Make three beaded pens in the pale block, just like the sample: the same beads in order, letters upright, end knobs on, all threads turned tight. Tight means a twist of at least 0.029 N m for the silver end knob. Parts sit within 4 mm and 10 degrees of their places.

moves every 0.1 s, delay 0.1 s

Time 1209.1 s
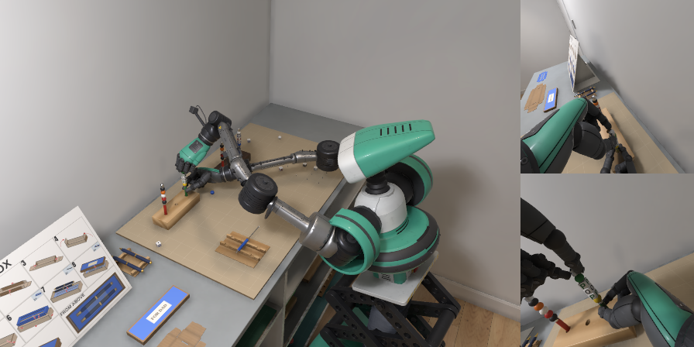C536 R433754577429537439435500576000t517537624i516556626m506545563r490543556l478542551e566736608 L432727576467591525560500580005t515468624i516440626m507457574r490459566l479461559e498705510

L500500499500512500500i501505500
L500499499500522500500i500505500
L499499498500533500500t500497500i500503499
L497499497500542500500t501492498i501506497m500500498r500500498l500500499e490507451
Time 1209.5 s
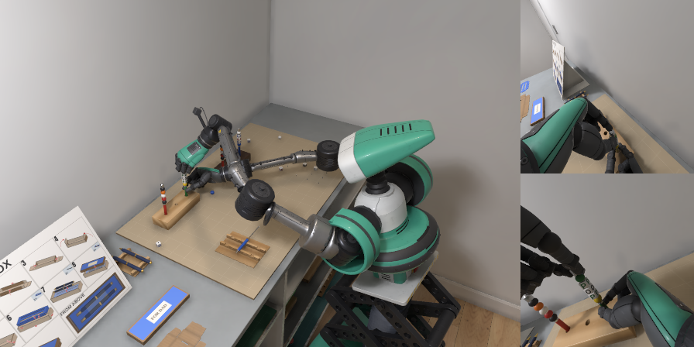C536 R433754577429537439435500576000t517537624i516556625m506545563r490543556l478542551e566736608 L432728576474591531577500563004t515469624i516444626m507457574r490459566l479461559e496706503

L497500498501547499500t501488497i502509496m500500497r500500497l500500497
L497499499501549499500t501488496i502510496m500500497l501500497
L497499500501550500500m500500497r500500497
L496498501501549500500m500500497r500500497l501499498e496515491
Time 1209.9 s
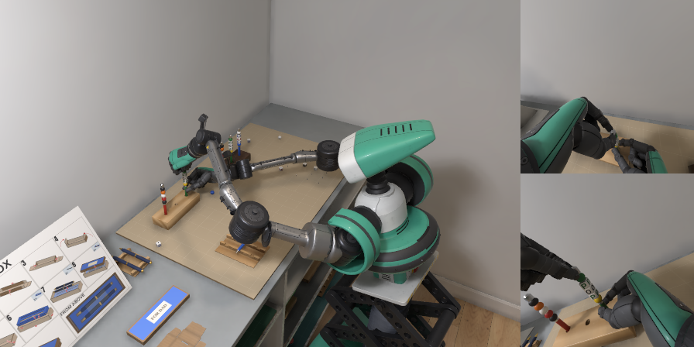C536 R433754577429537439435500576000t517537624i516556625m506545563r490543556l478542551e566736608 L431728576501592540600499498000t515466624i517445625m507457571r490459564l479461557e492711485

L496498501502544500500m500500497l500500498e497511504
L497498501502536500500t501491498m500500497r500500497l500500498e498508514
L499499501502521501500m500500497r500500497l500500498
hold
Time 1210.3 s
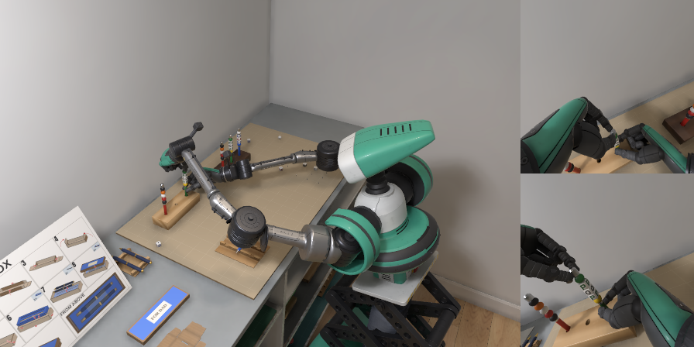C536 R433754577429537439435500576000t517537625i516556625m506545563r490543556l478542551e566736608 L431728576524591533582500442000t515466624i517445625m507457568r490460560l479461554e490716485

L501499499500501500500m500500497r500499497l500499498
hold
L500499500
Lt501493498i501508497m500499499
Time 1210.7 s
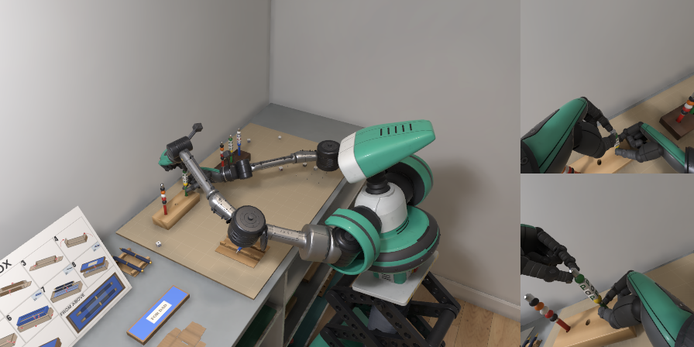C536 R433754577429537439435500576000t517537625i516556625m506545563r490543556l478542551e566736608 L431728576524591533580501440000t515465624i517445625m507456565r490459557l479460552e490717486

L501499500500497500500t500499500i500501500m500499500
L501500500500492500500t500507501i499491501m500500502r500500502l500500502
L502500499500480499500t500509501i498488501m500501505l500502502
Rt501518493i503483493 L503500499500468499500i499490501l500502502
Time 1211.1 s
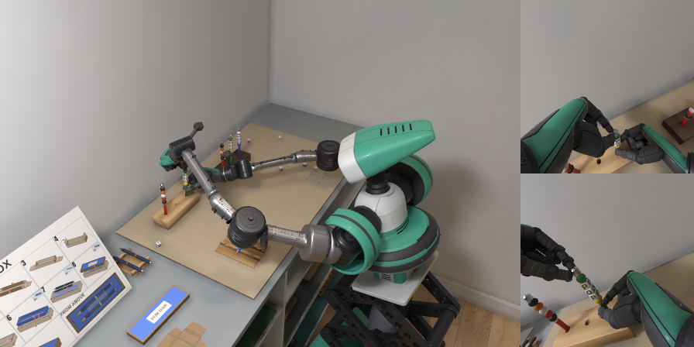C536 R433754578429537439435500576000t516537625i516556625m506545563r490543556l478542551e566736608 L431728576521591535585500448000t515465624i517445624m507456565r490459558l479460553e490716485

L504500499500460500500r500500502l500500502
R501499500 L504500499499456500500t500501500m500500502r500502503l500499503e506483504
L504500500499454500500i499499500m500500502r500502503e506480519
L503500501499454500500i499499500m499499503r500502503l501500504e506483532
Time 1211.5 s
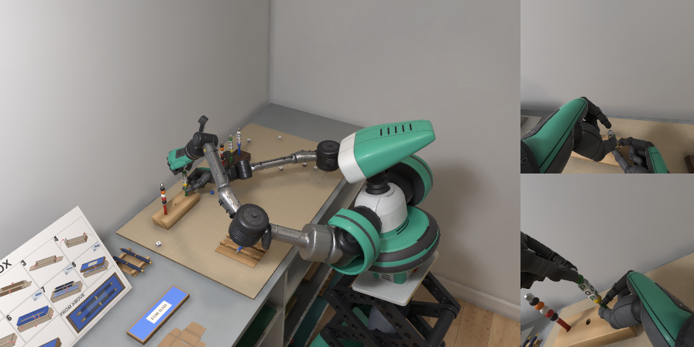C536 R433754577429537439435500576000t516537624i516556625m506545563r490543556l478542551e566736608 L431727576498591541600500506009t515470624i516437625m507457570r491460561l478460556e492712482

L503500502499454500500m499500502r500500502l501501503
L503500502499455500500i500499500m500500502r500500502
L503500502499462500500m500500502e513491549
L502500502499471500500m500500502r500499501
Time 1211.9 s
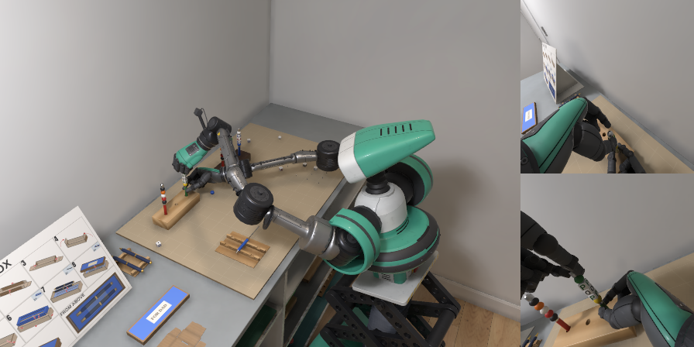C536 R433754577429537439435500576000t516537624i516556625m506545563r490543556l478542551e566736608 L431728576473591531575499566009t515470624i515436625m506457572r491461564l479461559e495706499

L502499500499484500500r500499501
Lm500500501
L500500499r499500501
hold
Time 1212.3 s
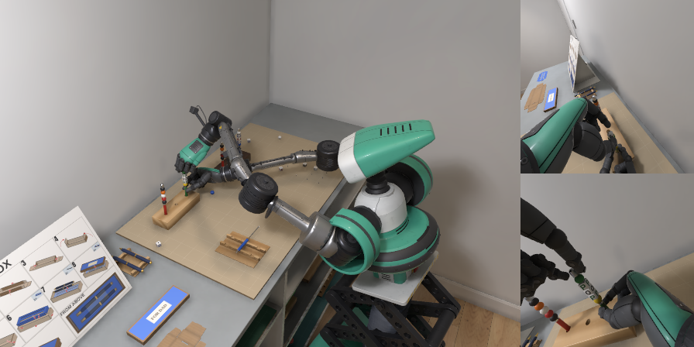C536 R433754577429537439435500576000t516537624i516556625m506545563r490543556l478542551e566736608 L432728576467591525560500580009t515470624i515436625m506457574r491460565l479461559e498705510

hold
L502500501
L504500501
hold
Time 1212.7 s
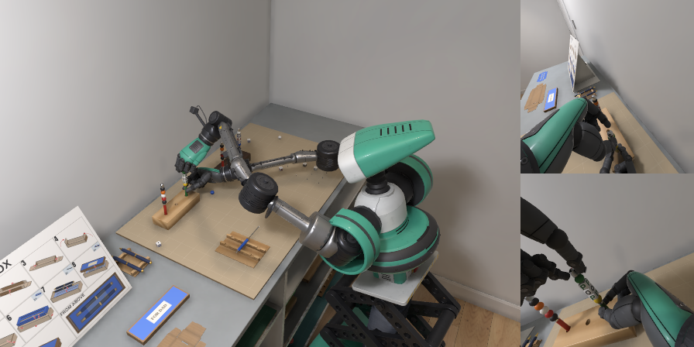C536 R433754577429537439435500576000t516537624i516556625m506545563r490543556l478542551e566736608 L432728576467591525560500580010t515470624i515436625m506457574r490460566l479461559e498705510

hold
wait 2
L501499500500499500500
hold
hold
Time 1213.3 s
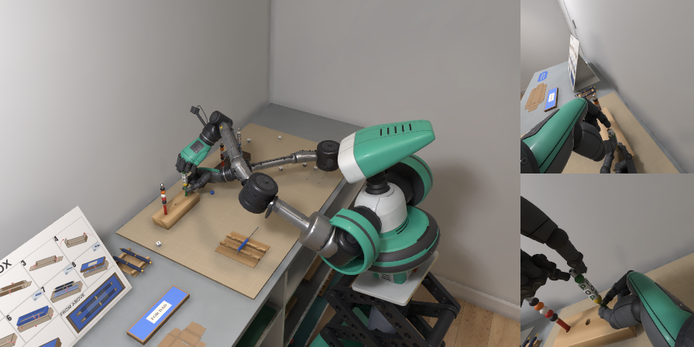C536 R433754577429537439435500576000t516537624i516556625m506545563r490543556l478542551e566736608 L433728576467591524560500580010t515470624i515436625m506457574r490460566l479461559e498705510

hold
L500499500500501500500t500496500i500504500
L500499501
L500499501500501500500i500504500
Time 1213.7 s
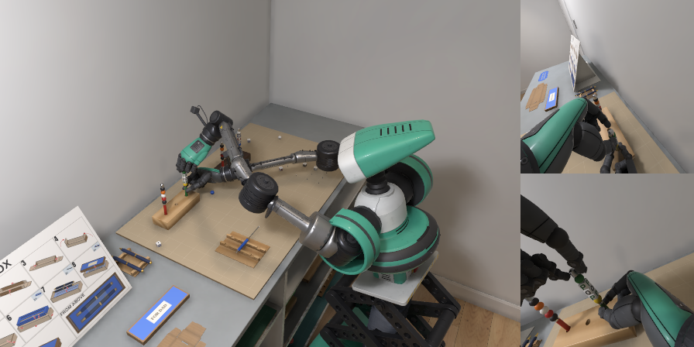C536 R433754577429537439435500576000t516537624i516556625m506545563r490543556l478542551e566736608 L433728577467591524560500580009t515470624i515436625m506457574r490460566l479461559e499705510

L500499500t500497500i500505500
L500499499500502500500t500497500
L500499499500504500500t500497500i501505500
L500500499500511500500t500499499i500502499
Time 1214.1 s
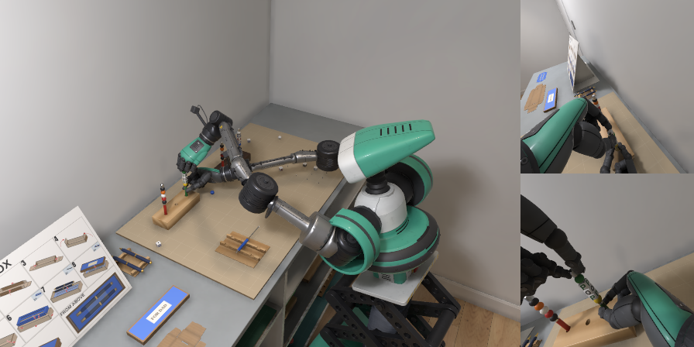C536 R433754577429537439435500576000t516537624i516556625m506545563r490543556l478542551e566736608 L433727577468591525561500579002t515466624i516441626m506457574r490460566l479461559e498705510

L500500499500520500500t500495498i501506497m500500499r500499499l500499499
L498500498500529499500t501492498i501508497m500500497r500500497l501500497
L498499498501536499500t501492498e490507457
L498499498501537500500m500500497r500500497l501500497
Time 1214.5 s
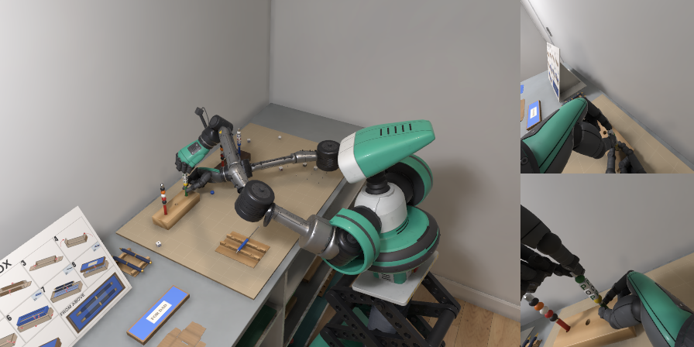C536 R433754577429537439435500576000t516537624i516556625m506545563r490543556l478542551e566736608 L432728577476592532581500559001t515466624i516443625m506457573r490460564l479461558e495706499

L499499498501532500500m500500497r500500497l501500497
L499500499501519500500m500500497
Lm500500497r500499497l500500498
hold
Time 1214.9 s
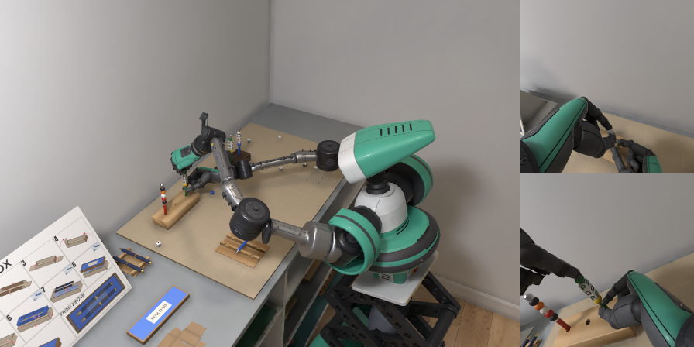C536 R433754577429537439435500576000t516537624i516556625m506545563r490543556l478542551e566736608 L432728576493591540598500519001t515465624i516443625m506456569r490460561l479461555e492710486

L501499500500500500500m500500497r500499497l500499498
L500499500500503500500
L499499500500519500500e499503490
Rt500518494 L497499500500537500500m500500497r500499499l500499499
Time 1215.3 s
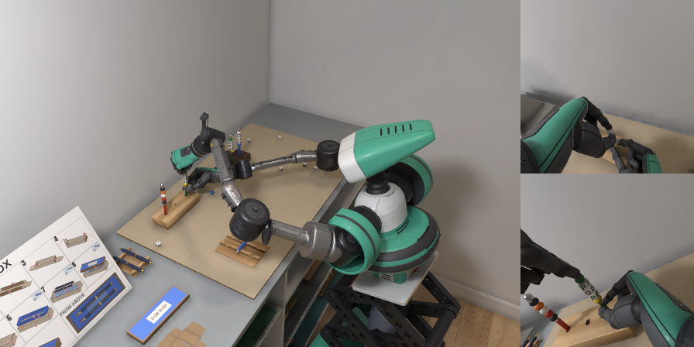C536 R433754577429537439435500576000t516537624i516556625m506545563r490543556l478542551e566736608 L432727577494591540599500516001t515465624i516443625m507456566r490459558l479460553e492710486

L496499499501545500500
L496499500501543500500
L498499501501527500500m500499499r499499499l500499499
hold
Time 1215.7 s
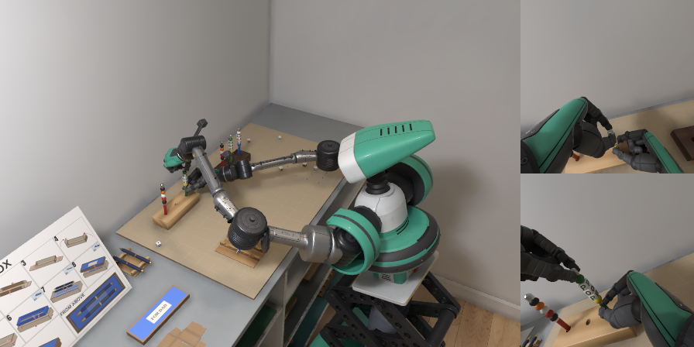C536 R433754577429537439435500576000t515537625i516556625m506545563r490543556l478542551e566736608 L432728576514592537594500465001t515465624i516443625m507456564r490459557l478459552e491715483

L501499500501502500500
hold
hold
L500499500500496500500t500495498i501505498r500499500
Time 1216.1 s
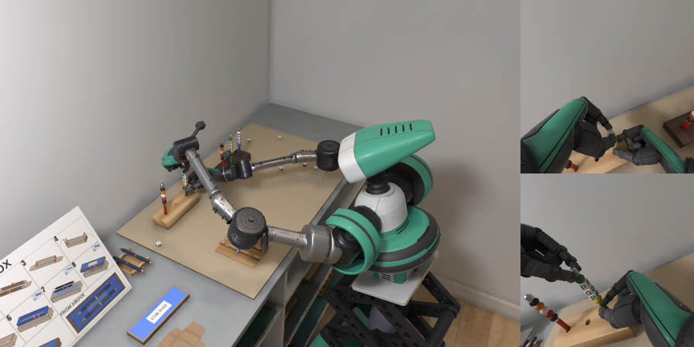C536 R433754577429537439435500576000t515537625i516556625m506545563r490543556l478542551e566736608 L432728577521591535586500450001t515465624i516443625m507455563r490458556l478458551e490716484

L501499500500490500500t500498499i500502499
L503499499500476500500t500501500i500499500r500501500e504489491
L504500499499462500500t501501500i500499500r500501500
L505500499499453500500t501502500i500498500
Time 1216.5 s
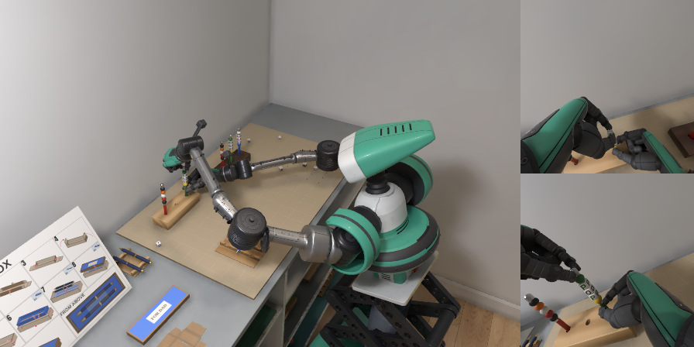C536 R433754577429537439435500576000t515537625i516556625m506545563r490543556l478542551e566736608 L432728577514591539594500467003t515466624i516442625m507455563r490458556l478458551e491714482

L505501501499448500500t501502500i500497500
L504501502499446500500t500503500i499496500e508481543
L503500502499447500500t500502500m500500501l500500501e512483555
L503499502499455500500i500497500m500499504r500502503l500501501
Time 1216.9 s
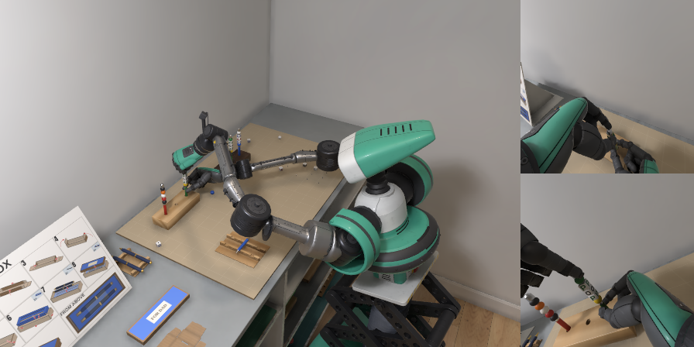C536 R433754577429537439435500576000t515537625i516556625m506545563r490543556l478542551e566736608 L432728577484591538592499540007t515468624i516439625m507455563r490458556l478458551e494707491

L503500502498466500500t500501500i500498500m500500505r500501506l501502505
L502500501498480500500m500501508r500501505l501501503
Ll501501506
Lm499500503r500500502
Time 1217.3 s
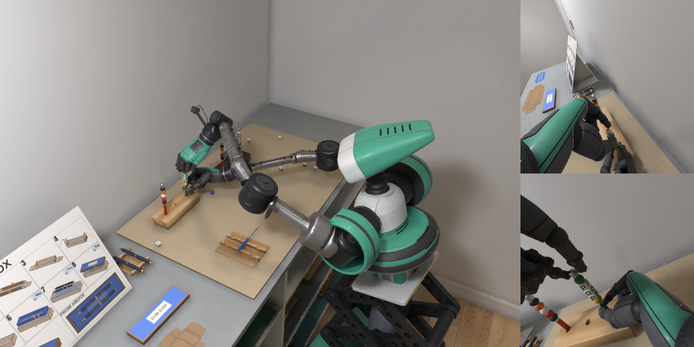C536 R433754577429537439435500576000t515537625i516556625m506545563r490543556l478542551e566736608 L433727577467591525560500580009t515470624i516436625m507455568r490460561l478460555e498705510

Lm499500502r500500502l500501504
Lm500500502r500500502
Lm500500502r500500502
L500500501m500500502r500500502
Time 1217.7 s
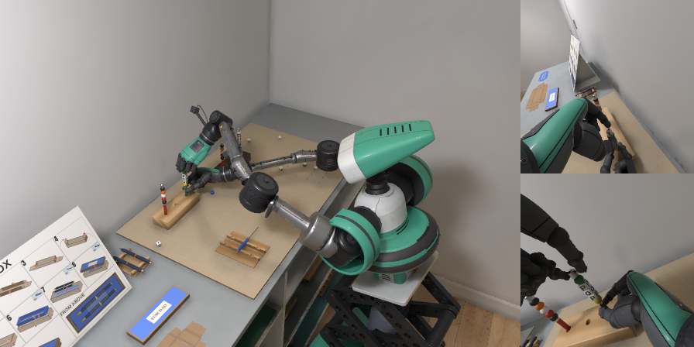C536 R433754577429537439435500576000t515537625i516556625m506545563r490543556l478542551e566736608 L433728577467591524560500580009t515470624i515436625m506456572r490460564l478461559e499705511

Lr500500502
L500500500
L500500500
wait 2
L501499499t500496500i500504500
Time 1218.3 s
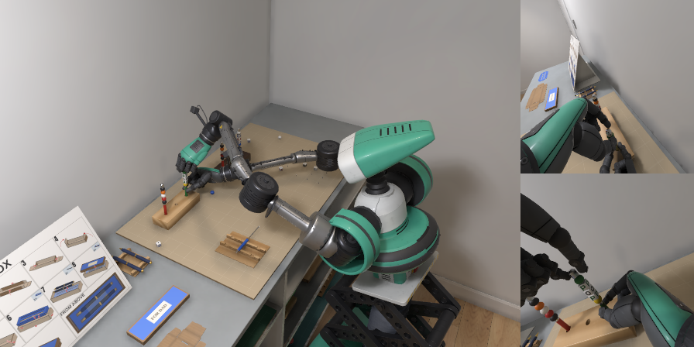C536 R433754577429537439435500576000t515537625i516556625m506545563r490543556l478542551e566736608 L433728577467591524560500580009t515470624i515436625m506456574r490460566l478461559e499705511

L502499498
L501499498501501500500i500504500
L500500499501504500500t500497500i501504500
L500500499500511500500t500497500i501504500
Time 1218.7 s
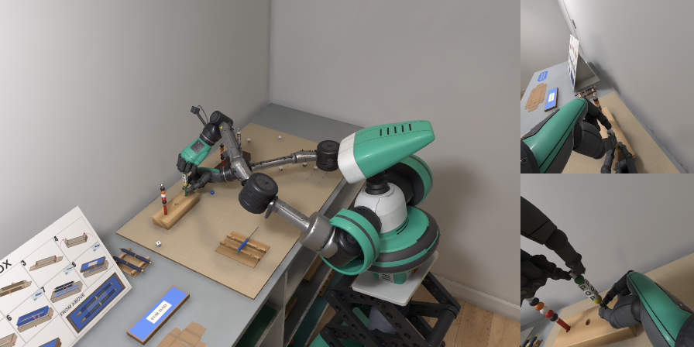C536 R433754577429537439435500576000t515537625i516556625m506545563r490543556l478542551e566736608 L433728576468591525561500579004t515467624i516440625m506456574r490460566l478461559e498705510

L500500499500520500500i500504500
L498499498500530500500t500501500i500501500e491501460
L498499497500537500500t500496499i500505498m500500499r500500499l501500499
L498499498501537499500t500492498i501508497m500500497r500500497l501500497
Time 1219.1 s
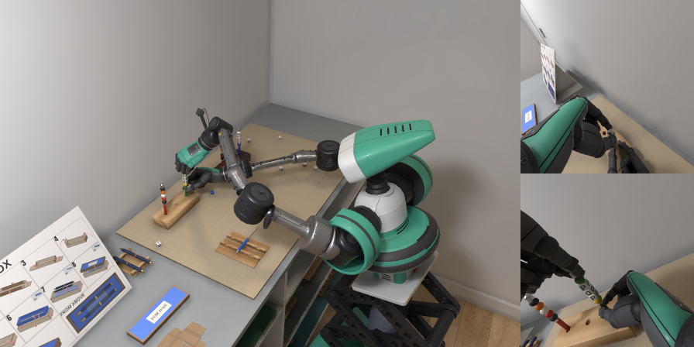C536 R433754577429537439435500576000t515537625i516556625m506545563r490543556l478542551e566736608 L433728576478591534585500553003t515466624i516441626m506456574r490460566l478461559e495705498

L498500499501532499500
L499499500501519500500t500491498i501507498m500500497r500500497
Lm500500497r500500497l501499497
Li501508498m500500497
